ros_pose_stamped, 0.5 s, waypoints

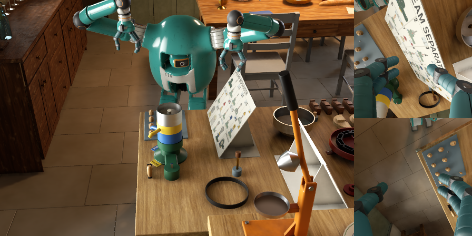R 357 -203 1113, 0 1 -100, 17 99 1, 86, tips 0 -53 145, 12 51 147, -12 51 147. L 427 323 1078, 0 -1 -100, 24 97 -1, 47, tips 0 33 145, 12 -32 147, -12 -31 147. Base. Camera 2230 432 1871, -84 -18 -51, -19 98 -2
right_pose: {position: {x: 0.3572, y: -0.2034, z: 1.1134}, orientation: {x: 0.086, y: 0.996, z: 0.007, w: 0.002}}
right_gripper: {position: 0.0862}
right_thumb: {thumb_x: 0.0000, thumb_y: -0.0525, thumb_z: 0.1454}
right_index: {index_x: 0.0115, index_y: 0.0509, index_z: 0.1469}
right_middle: {middle_x: -0.0115, middle_y: 0.0507, middle_z: 0.1466}
left_pose: {position: {x: 0.4273, y: 0.3234, z: 1.0782}, orientation: {x: -0.120, y: -0.993, z: 0.004, w: 0.000}}
left_gripper: {position: 0.0470}
left_thumb: {thumb_x: 0.0000, thumb_y: 0.0326, thumb_z: 0.1453}
left_index: {index_x: 0.0115, index_y: -0.0316, index_z: 0.1469}
left_middle: {middle_x: -0.0115, middle_y: -0.0315, middle_z: 0.1470}
base: {forward: 0.0000, left: 0.0000, turn_left: 0.000}

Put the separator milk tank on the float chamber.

right_pose: {position: {x: 0.3572, y: -0.2035, z: 1.1134}, orientation: {x: 0.086, y: 0.996, z: 0.006, w: 0.002}}
right_gripper: {position: 0.0867}
right_thumb: {thumb_x: 0.0000, thumb_y: -0.0522, thumb_z: 0.1455}
right_index: {index_x: 0.0115, index_y: 0.0518, index_z: 0.1468}
right_middle: {middle_x: -0.0115, middle_y: 0.0511, middle_z: 0.1466}
left_pose: {position: {x: 0.4334, y: 0.5008, z: 0.9989}, orientation: {x: 0.071, y: -0.997, z: 0.013, w: -0.002}}
left_gripper: {position: 0.0471}
left_thumb: {thumb_x: 0.0000, thumb_y: 0.0327, thumb_z: 0.1453}
left_index: {index_x: 0.0115, index_y: -0.0316, index_z: 0.1468}
left_middle: {middle_x: -0.0115, middle_y: -0.0315, middle_z: 0.1469}
